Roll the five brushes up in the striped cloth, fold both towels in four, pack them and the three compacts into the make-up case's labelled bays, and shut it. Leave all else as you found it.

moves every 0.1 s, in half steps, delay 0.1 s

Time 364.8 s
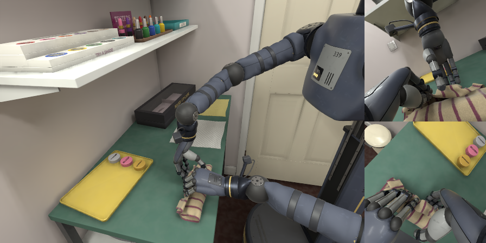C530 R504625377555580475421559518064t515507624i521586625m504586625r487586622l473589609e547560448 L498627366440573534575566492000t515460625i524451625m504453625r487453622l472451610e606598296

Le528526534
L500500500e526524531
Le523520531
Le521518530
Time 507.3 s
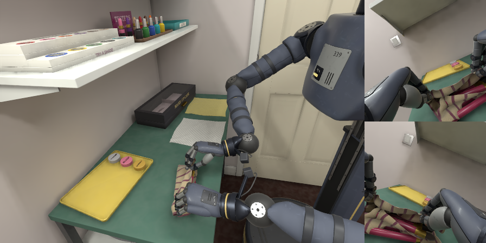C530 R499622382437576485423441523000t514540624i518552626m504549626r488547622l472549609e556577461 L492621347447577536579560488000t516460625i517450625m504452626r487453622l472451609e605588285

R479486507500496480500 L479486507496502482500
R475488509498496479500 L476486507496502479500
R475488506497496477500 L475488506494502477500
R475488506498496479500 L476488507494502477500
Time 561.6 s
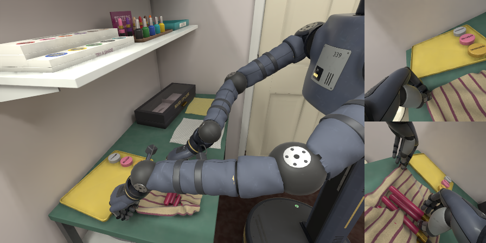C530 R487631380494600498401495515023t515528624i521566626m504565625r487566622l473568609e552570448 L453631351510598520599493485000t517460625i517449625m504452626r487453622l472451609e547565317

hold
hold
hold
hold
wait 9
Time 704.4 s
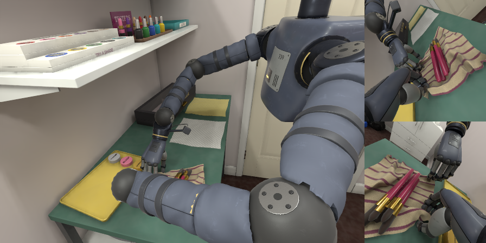C530 R470635388500600500456500410028t515525625i521567626m504569625r487569622l472572610e511560478 L463629353479598504483500401000t516437618i522433625m504440623r487437622l473435610e527554287

Rt500505500i500493500m500495500r500495500l500495500
Rt500505500i500493500m500495500r500495500l500495500
Rt500504500i500493500m500495500r500494500l500494500
Rt500505500i500493499m500495500r500494500l500494500
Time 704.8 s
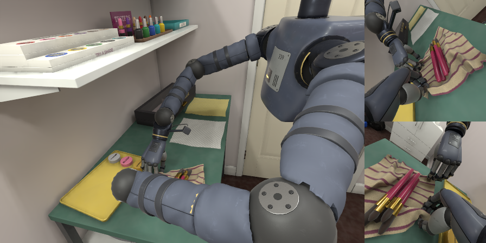C530 R470635388500600500456500410015t515531625i521560626m504563625r487563622l472567610e511560478 L463629353479598504483500401000t516437618i522433625m504440623r487437622l473435610e527554287

Rt500505500i500493499m500495500r500494500l500494500
Rt500505500i500493499m500495500r500494500l501493499
Rt500505500m500495500r500494500l501493499
Rt499505500i500495499m500495500r500494500l500494500
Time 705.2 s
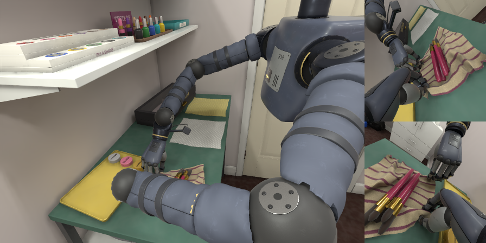C530 R470635388500600500456500410002t515536625i521551626m504557625r487555622l472558609e511560478 L463629353479598504483500401000t516437618i522433625m504440623r487437622l473435610e527554287

Rt500507500m500494500r500494500l500495500
Rt500509499m500494500r500495500l500495500
Rt500504498i500497499m500494499l500495500
Rt501513496i499493498m501496498
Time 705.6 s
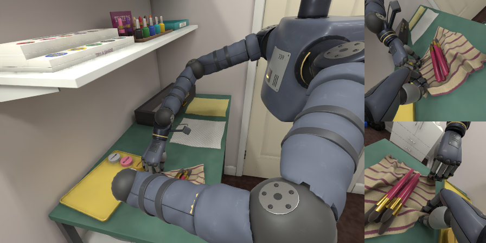C530 R470635388500600500456500410000t515537626i521551626m503552626r487549622l472552609e511560478 L463629353479598504483500401000t516437618i522433625m504440623r487437622l473435610e527554287

Rt502524491i498487495m501494496
Rt504534485i498483492m501492495
R500500500t504534484i498481491
R499500499
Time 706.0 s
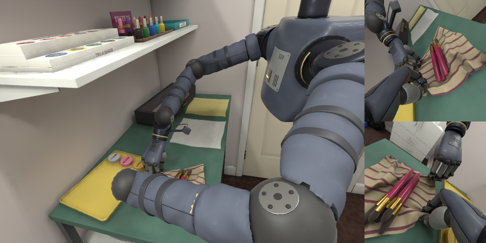C530 R470635388500600500456500410000t514539625i521552626m503551626r487547622l472549609e511560478 L463629353479598504483500401000t516437618i522433625m504440623r487437622l473435610e527554287

Ri498480491
R500502497
R500502497i497482492
hold
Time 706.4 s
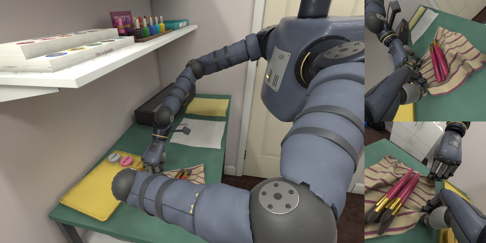C530 R469635388500600500456500410000t514540625i522551626m503551626r487547622l472549609e511560478 L463629353479598504483500401000t516437618i522433625m504440623r487437622l473435610e527554287

R500500497
hold
R497502497
hold
hold
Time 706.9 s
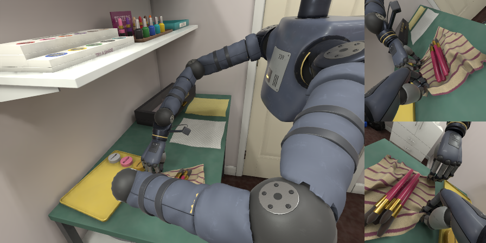C530 R469635387500600500456500410000t513540625i521551626m503551626r487547622l472549609e511561477 L463629353479598504483500401000t516437618i522433625m504440623r487437622l473435610e527554287

hold
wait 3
R504492499501500504500 L503498500
R506482497503500508500 L506496500500500503500
R511474497506500514500 L510492501500500506500
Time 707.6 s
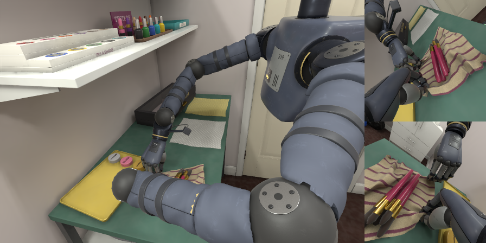C530 R470634387497600501457500410000t513540625i521551626m503551626r487547622l472549609e511560478 L464629353478598504483500401000t516437618i522433625m504440623r487437622l473435610e528554286

R517470497507500516500 L513492501501500507500
R518470496509500517500 L514492500501500507500
R520472494509500517500 L516494499501500507500
R524474493507500516500 L516494499501500510500
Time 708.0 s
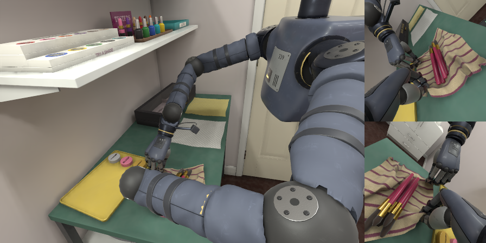C530 R473628386485599507456500410000t513540625i521551626m503551626r487547622l472549609e511558479 L466627353473596504483500401000t516437617i522433625m504440623r487437622l473435610e531553283

R525476491509500514500e496490499 L516496499503500511500
R528478491509500514500 L517496497503500511500
R532480490507500516500 L518498496503500514500
R535486490507500516500 L517498497503500514500
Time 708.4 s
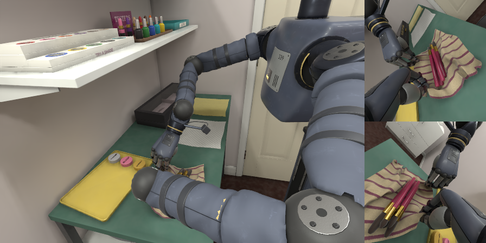C530 R478623385476596512456500410000t513540625i521551626m503551626r487547622l472549609e510557479 L469626352466594506483500401000t516437617i522433625m504440623r487437622l473435610e534552280

R535494490507500516500 L517500497503500514500
R535502490509500517500 L516500499503500514500
R537506489510500518500 L516502499503500514500
R537508489510500518500 L514502497503500514500
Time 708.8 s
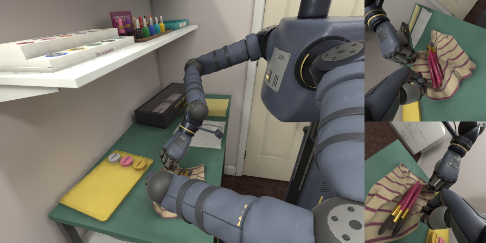C530 R485622383464592517456500410000t513540625i521551626m503551626r487547622l472549609e510559476 L472626352456590508483500401000t516437617i522433625m504440623r487437622l473435610e540552276

R537510491509500517500 L514504497501500513500
R534512491507500516500e501514473 L513504499501500513500
R528516491507500513500 L511504500501500513500
R525520491506500511500 L511504500501500510500
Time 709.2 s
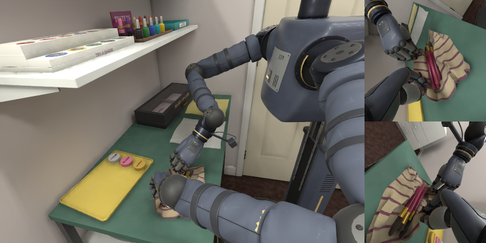C530 R491624381453585523456500410000t513540625i521551626m503551626r487547622l472549609e511563471 L474626351448585509483500401000t516437617i522433625m504440623r487437622l473435610e544551274

R521522493504500507500 L510504499
R516518496503498506500 L507502499501500504500
R510512499
R504506499 L501500501
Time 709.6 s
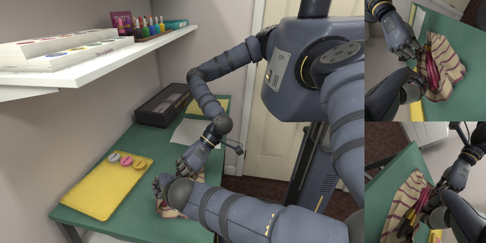C530 R495628380448582525457500410000t513541625i521551626m503551626r487547622l472549609e512567466 L476627351444582510483500401000t516437617i522433625m504440623r487437622l473435610e546551273

hold
hold
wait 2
R501500501503500503500 L503498500500500506500
R503496500504500507500 L506498497501500510500
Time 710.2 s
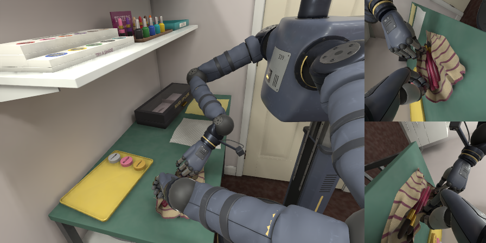C530 R495628380448582525457500410000t513540625i521551626m503551626r487547622l472549609e512568466 L476627351444582510483500401000t516437617i522433625m504440623r487437622l473435610e547551273

R504496499506500511500 L510498496501500513500
R506496497507500516500t504524491i499485494m501493497 L511498497501500516500
R507498499507500516500t503516495i499489496m501495498 L513500499503502517500
R508498497507500516500 L511502497503500517500
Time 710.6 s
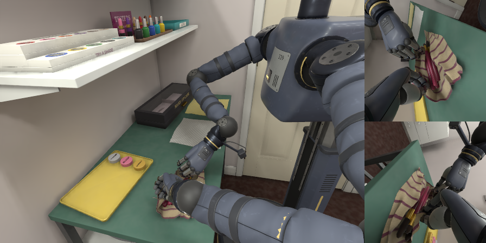C530 R496627379441575528457500410000t513541625i525549625m503552626r487547622l472549609e512569462 L478626351435576511483500401000t516437617i522433625m504440623r487437622l473435610e551551271

R508500497507502516500i495493497 L511502497503500517500
R508502497509500517500i497491496 L513502499503500517500
R508504497509500517500 L513502499504500518500
R510504496507500516500t505517494e510516479 L513502499503500517500
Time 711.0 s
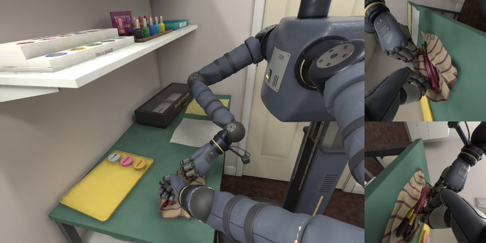C530 R497627379434568532457500410000t512540625i521549625m503552626r487547622l472549609e513570458 L480627350428568512483500401000t516437617i522433625m504440623r487437622l473435610e554552270

R510504496507500513500e514524486 L513504499501500516500
R508506497507500513500e514524489 L507502499503500514500
R507504499504500510500e513522493 L506504497501500510500
R504502499503500506500 L504504499501500507500
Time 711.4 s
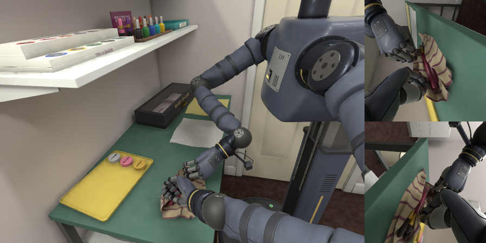C530 R499628378426558536457500410000t511540625i521549625m503552626r487547622l472549609e516575454 L482627350420558514483500401000t516437617i522433625m504440623r487437622l473435610e565560270

R501502501501500504500e507512501 L501500501500500506500
hold
R501500501500500500500 L500498500
hold
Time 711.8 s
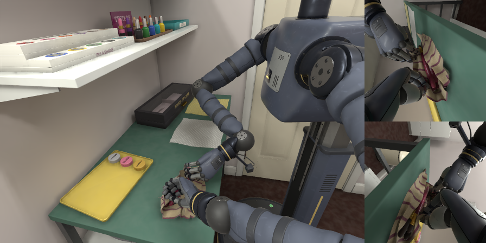C530 R499628378425556536457500410000t511540625i521549625m503552626r487547622l472549609e517577455 L482627350418556514483500401000t516437617i522433625m504440623r487437622l473435610e566562270

R500500500
hold
hold
R503500500t505513496i500495498m501497498r500503500l500503500 L503500500t501497498i499509498m500501500r500499500
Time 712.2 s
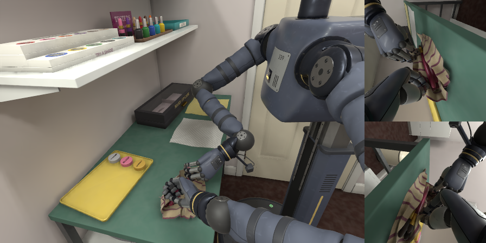C530 R499628378425556536457500410000t511540625i521549625m503552626r487547622l472549609e517577455 L482627350418556514483500401000t516437617i522433625m504440623r487437622l473435610e567562270

R504500499500500503500t504501498i501506501m501506499r500506499l499510501e508512500 L504502499500500503500t500515504i499505499m500497501r500497500l500498500
R507500499501500504500t504489500i500516501m501511500r499517500l499517501e514520500 L507502499501500504500t499530507i499501501m500494502r500496500l500496500
R508502500503500506500t504487499i500517501m500512499r500518500l500517500e516520501 L508502497501500504500t499534507i499499501m500493502r500496500l500496500
R508500500t503486500i499517499m500511500e514518500 L507500496
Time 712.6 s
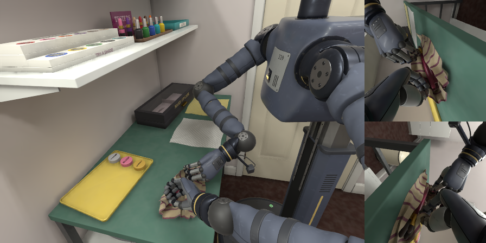C530 R500628378424554536457500410007t514536624i521556627m504559626r487557622l471561610e519579455 L483627349417554514483500401004t516454622i521435625m504436625r487434622l473432610e569564271

R508502500t500493500i500508499r501507500l501506499e514520503 L507502496500500503500t499513501
R508502500t500498500m500503500e514520506 L507502496
R511502500e516518504 L508502494
R511500500e510512501 L508500494t500501500
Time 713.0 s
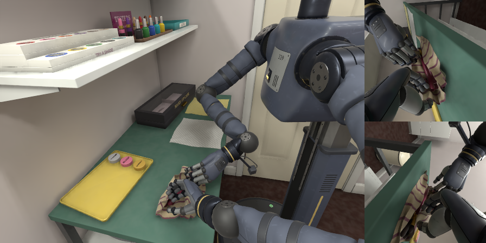C530 R502628378424553537457500410027t515526624i521568625m504567625r488568622l472570609e522583455 L485628348416553515483500401025t515473625i521433626m504433625r487432622l473431610e573566271

R508502500e506508500 L508502494
R508502500 L507502496
R508502500 L507502496
L506502497
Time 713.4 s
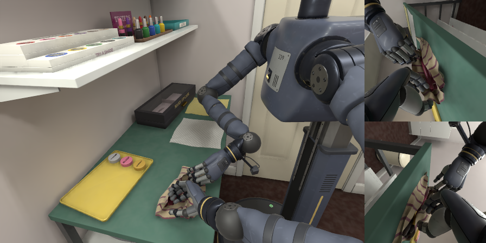C530 R504629378423553537457500410026t515526624i521568625m504567625r488568622l472570609e523585456 L487628347416553514483500401026t515474625i521433626m504433625r487432622l473431610e576566271

R503500500
hold
hold
hold
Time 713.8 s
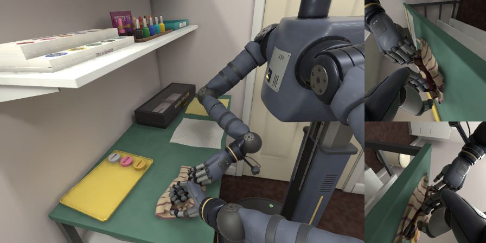C530 R505629378423553537457500410026t515526624i521568625m504567625r488568622l472570609e523585455 L487628347416553515483500401026t515474625i521433626m504433625r487432622l473431610e576566271

hold
R506494500497504494500 L504492501499496493500
R511488500494508489500 L508486500499492487500
R511486500496510487500 L510484499499492487500
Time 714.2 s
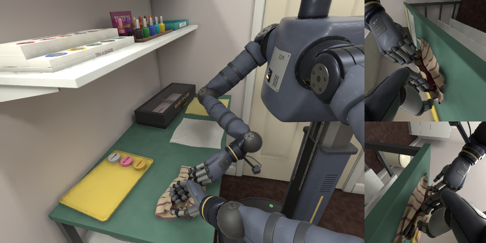C530 R506628378426556537455500411026t515526624i521568625m504567625r488568622l472570609e524586455 L488627347418555513485500401026t515474625i521433626m504433625r487432622l473431610e574564270

R510488501494508489500 L511490497499494487500
R510488499493508490500 L508490497500494489500
R510490501494508492500 L508488497500492489500
R508490500496508490500 L510490496499490487500
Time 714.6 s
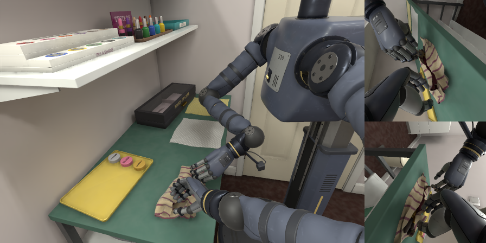C530 R508625378434564539449500414026t515526624i521568625m504567625r488568622l472570609e525587455 L490625346423563507491501400026t515474625i521433626m504433625r487432622l473431610e564549267

R508490503493510487500 L508490494499488484500
R508490503490512484500 L510492496498488482500
R509492506487514485500 L510492496500488480500
R507492507486516483500 L510494496503484477500
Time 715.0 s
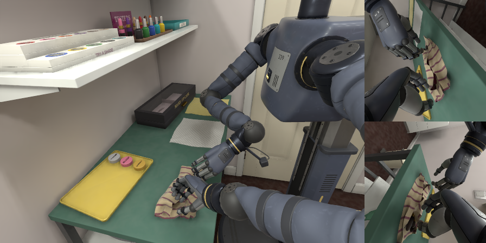C530 R510624378443572540443500418026t515526624i521568625m504567625r488568622l472570609e526588455 L492623345430571501499500400026t515474625i521433626m504433625r487432622l473431610e561543266

R506494508484518482500 L511494497504482476500
R506492508483518483500e509508511 L511494497504482476500
R506494508482518485500 L511494500506484475500
R506494508480518486500 L510494499508484475500
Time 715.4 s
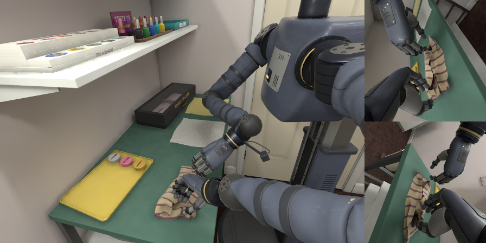C530 R512623380459584536431498427026t515526624i521568625m504567625r488568622l472570609e529591458 L495622343445584495513502401026t515474625i521433626m504433625r487432622l473431610e559537266

R507496510480518486500 L508494497510482476500
R506494511479518487500 L508496497510480476500e504496499
R506494511477520489500 L508496497510480476500e507502499
R504496513477520489500 L508496497511482477500e508504500
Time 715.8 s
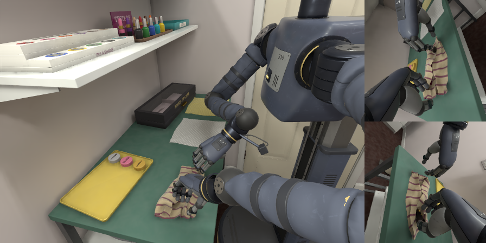C530 R514622382471591528423495437026t515526624i521568625m504567625r488568622l472570609e532594461 L497622343460591494526505403026t515474625i521433626m504433625r487432622l473431610e559536266

R504496513477520489500 L504496499514482477500e507502499
R504498513476520490500 L503498497514480477500
R506498514476520493500 L503498497515480479500
R504498516475520494500 L503496497515480479500
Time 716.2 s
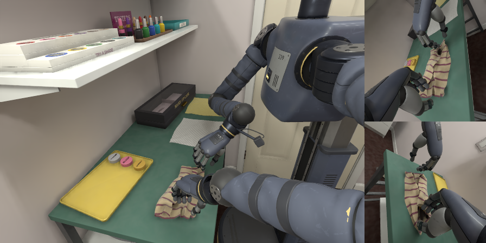C530 R515622384481597515414491450026t515526624i521568625m504567625r488568622l472570609e537598466 L499621342476597499540509409026t515474625i521433626m504433625r487432622l473431610e560536266

R504498513475520494500 L501498499517480480500
R504498513477518494500 L500498500515482484500
R504500510483514497500 L500500500513486487500
R501500507487512499500 L500500500510490490500
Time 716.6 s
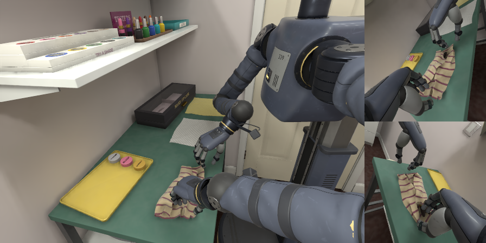C530 R517621386486599500407487464026t515526624i521568625m504567625r488568622l472570609e543601472 L499621343489599508553513417026t515474625i521433626m504433625r487432622l473431610e561536266

L500500500506494494500
R500500503497502500500
hold
hold
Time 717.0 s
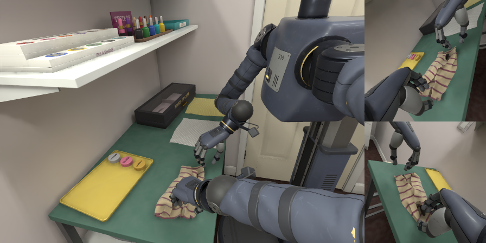C530 R517621387487599496406486469026t515526624i521568625m504567625r488568622l472570609e546602474 L500621343492599511557514419026t515474625i521433626m504433625r487432622l473431610e561536266

hold
R500500500 L499500501
R497500500 L496500501 B498500501
R493500501 L493500501 B497500502
R490500501e492494503 L490498501 B495500504
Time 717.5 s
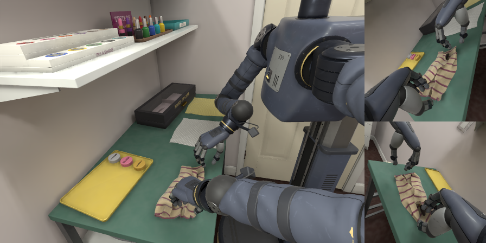C530 R517622386487599496406486469026t515526624i521568625m504567625r488568622l472570609e546602474 L499621343492599511557514419026t515474625i521433626m504433625r487432622l473431610e561536266

R486500503500502500500e490492504 L486498503 B493500505
R483500506 L482500504500502500500 B492500506
R480500506 L479500507 B491500506
R476500507500502500500 L473500510500502500500 B489500507
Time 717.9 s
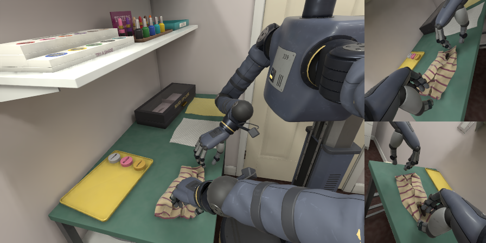C530 R517622386487599496406486468026t515526624i521568625m504567625r488568622l472570609e546601474 L500621342492599511558514419026t515474625i521433626m504433625r487432622l473431610e562536266

R475500509 L470500510500502500500 B488500508
R473498510500502500500 L468498510500502500500 B487500510
R470498510500504500500 L466498511500504500500 B486500510
R468500510500504500500 L463500511 B485500510
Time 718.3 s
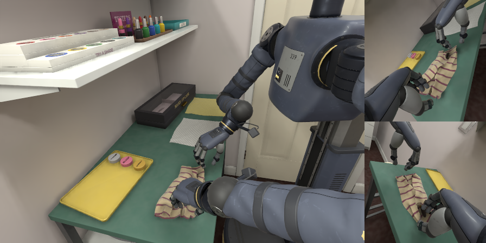C530 R516621385487599496407486467026t515526624i521568625m504567625r488568622l472570609e548600474 L500621341492599511558514420026t515474625i521433626m504433625r487432622l473431610e564536267

R466500511500504500500 L460500514500504500500 B484500510
R466500514500504500500 L459500516500504500500 B484500511
R465500513500504500500e487488513 L459500516499504501500 B483500512
R463500514500504500500e486488511 L458500514499504501500 B483500512
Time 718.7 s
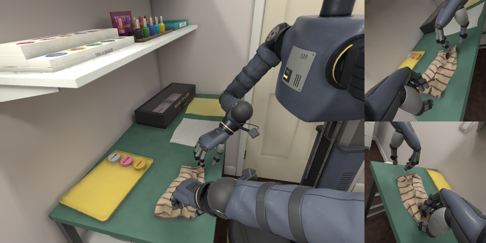C530 R516622385487599496407486467026t515526624i521568625m504567625r488568622l472570609e551598473 L500621341492599511558513420026t515474625i521433626m504433625r487432622l473431610e567537269

R463500514500504500500e489490511 L456498516500504500500 B483500512
R463500514499504501500e492492511 L455498517501504501500 B483500511
R463498514499504501500 L458500517500504500500 B483500511
R465500516500506500500 L460500517500504500500 B484500511
